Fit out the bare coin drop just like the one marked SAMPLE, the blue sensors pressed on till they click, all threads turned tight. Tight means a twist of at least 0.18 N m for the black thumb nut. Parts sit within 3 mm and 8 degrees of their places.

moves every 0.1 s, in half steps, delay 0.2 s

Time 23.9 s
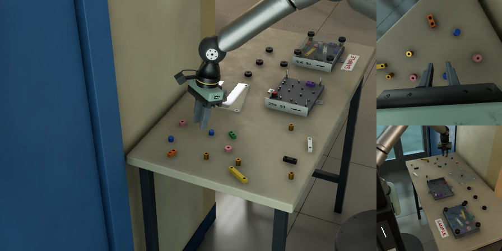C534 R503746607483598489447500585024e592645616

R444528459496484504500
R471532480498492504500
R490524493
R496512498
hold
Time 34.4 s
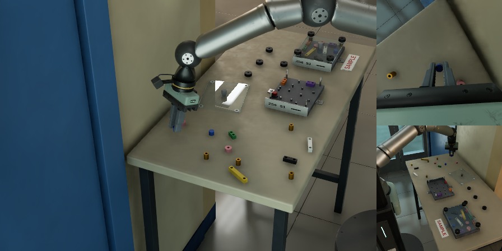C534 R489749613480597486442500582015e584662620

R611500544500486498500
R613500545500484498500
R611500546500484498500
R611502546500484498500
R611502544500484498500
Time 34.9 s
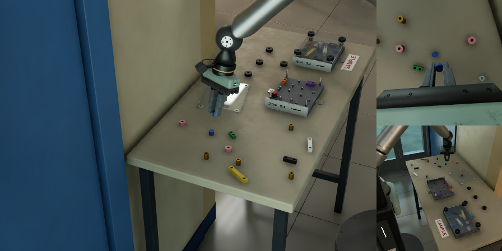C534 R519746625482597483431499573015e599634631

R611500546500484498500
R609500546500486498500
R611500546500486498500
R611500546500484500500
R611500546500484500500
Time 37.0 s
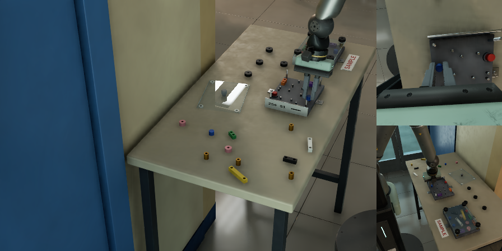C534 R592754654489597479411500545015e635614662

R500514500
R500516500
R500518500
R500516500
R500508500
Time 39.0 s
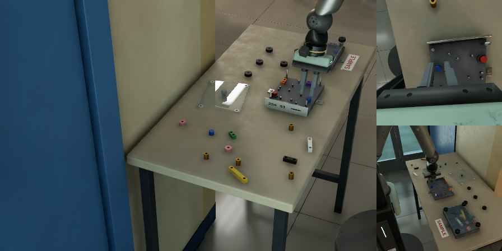C534 R588747651489597480413500550021e637611656

R411498423508536494500
R411500421506536494500
R411500423506536494500
R409500423508536494500
R409500421506536494500
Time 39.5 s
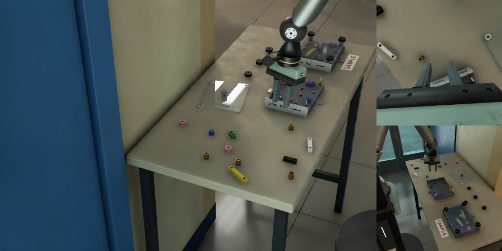C534 R564744630490599490435501576032e624612634

R411500421504536494500
R411502423504536492500
R411502423504536492500
R418512429504534494500
R430528440502528494500
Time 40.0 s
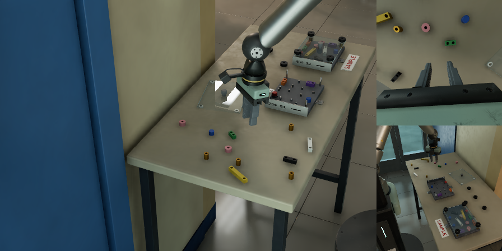C534 R539744608496600498465501594032e610623612

R452538461502520496500
R477540481
R494528494
R500512500498500500500
hold
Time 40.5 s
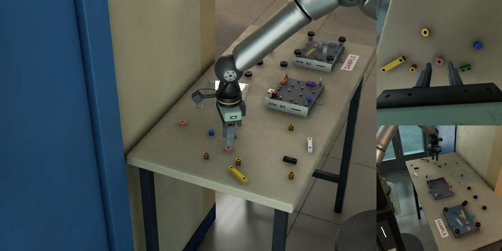C534 R525752597500600501483500599032e598640601

hold
hold
R500514500
R500528500
R500530500
R500524502
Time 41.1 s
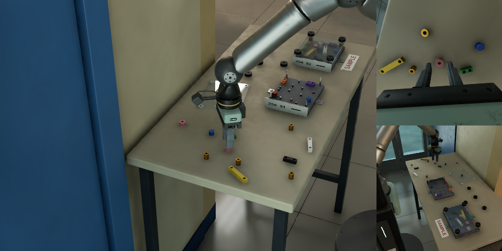C534 R525754597500600500483500599032e597641601

R500514502
hold
hold
R500500500500500500468
hold
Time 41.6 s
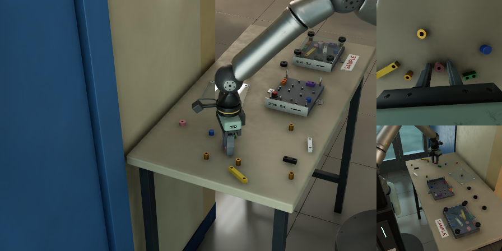C534 R525760597500600500483500599032e595644601

hold
hold
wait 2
R500478500
R504452506
R520434527500502500500
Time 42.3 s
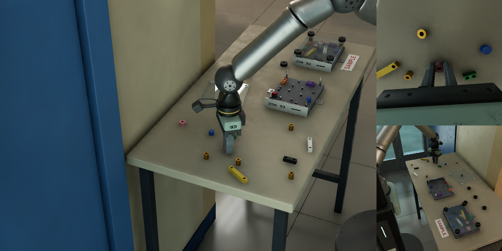C534 R525759597500600500483500599018e595644601

R537432552
R553454575500504500500
R563482588
R568498596500504498500
R570500596502504498500
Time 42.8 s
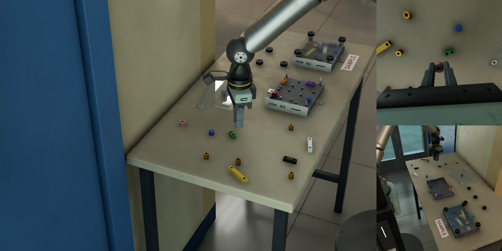C534 R535745610499600500485500599018e604630607

R568500596502504500500
R568500596500504500500
R570500596500504500500
R570500596500504498500
R568500596500504498500
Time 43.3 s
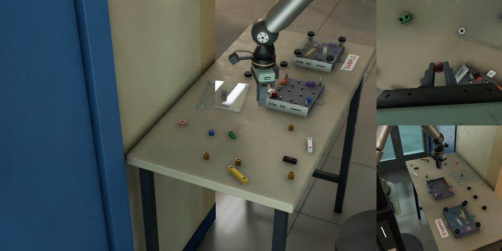C534 R554745637499600500489500599018e613620620

R568500596500504500500
R570500594500504500500
R566502594502504500500
R559514585502504498500
R550524569
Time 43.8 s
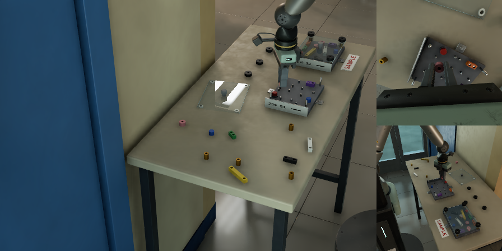C534 R573745664499600500493500600018e620615634

R531530542500502500500
R513530517
R502518504
R500506502
hold
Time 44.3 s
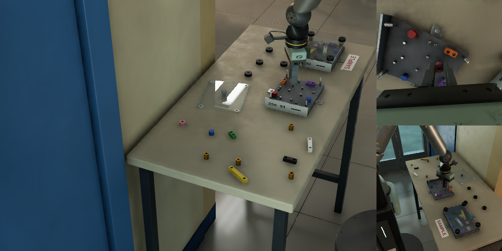C534 R583751677500600500494500600018e620617644

hold
R500506500
R500514500
R500516500
R500514500
R500512500
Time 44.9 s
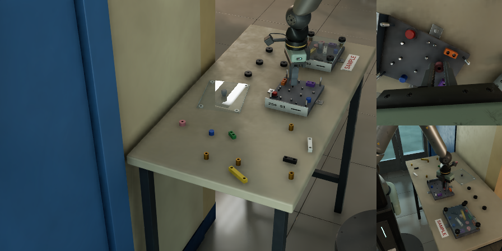C534 R583753677500600500494500600018e619618645

R500512500
hold
hold
hold
R500500500500500500510
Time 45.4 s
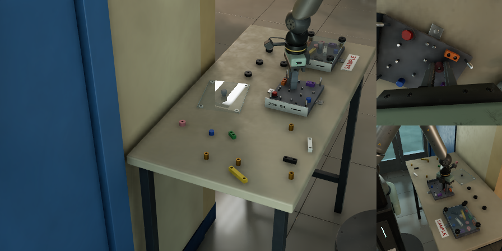C534 R583756677500600500494500600018e617620647

R500500500500500500507
hold
hold
R500488498
R498466498
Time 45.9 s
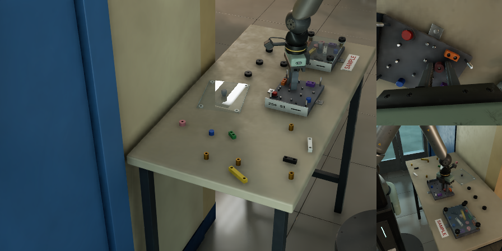C534 R583756677500600500494500600025e617620647

R477452489
R444452471500502500500
R415464457500502500507
R399484450500504500500
R395498448
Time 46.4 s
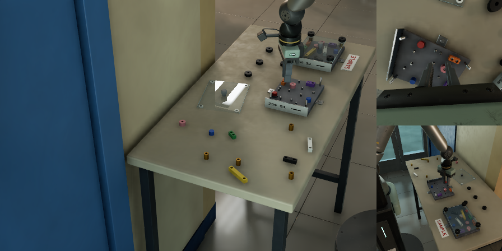C534 R574746673499600500495500600025e620616641

R393500446500502500500
R395500446500504500500
R395500446500504500500
R395500446
R393500446500502502500
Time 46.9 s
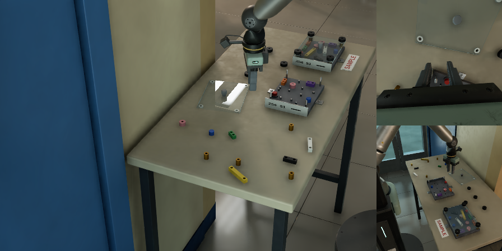C534 R545745658501600500499500600032e607625631

R393502446500504502500
R395502446
R395500446500504502500
R395500446
R401510450498502500500
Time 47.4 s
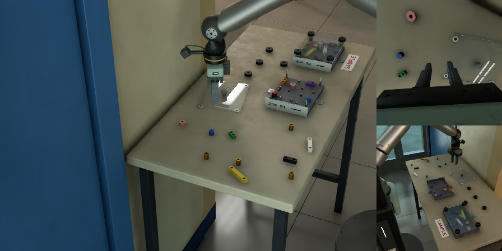C534 R515745643500600500501500600032e593642624

R413526459498502500500
R438536474500502502500
R471536486
R490526497
R496512500
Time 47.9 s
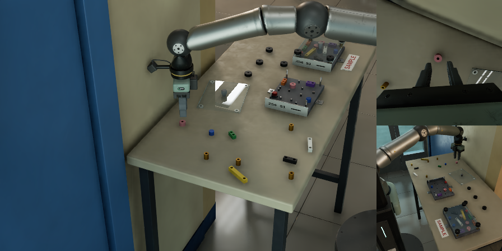C534 R493751632501600500504500600032e581672623

hold
hold
hold
R500514500
R500528500
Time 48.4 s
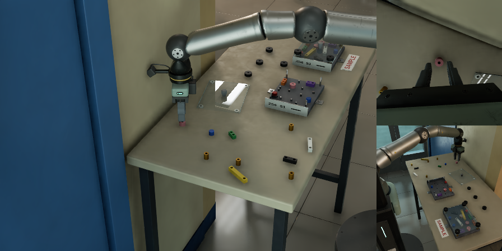C534 R492753631500600500504500600032e580675623

R500532500
R500524502
R500512502
R500504500
hold
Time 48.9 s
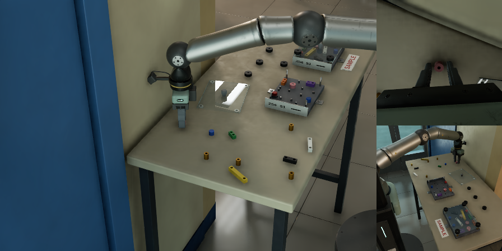C534 R492759632500600500504500600032e580679623

R500500500500500500468
R500500500
hold
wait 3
R502476502
R510454505
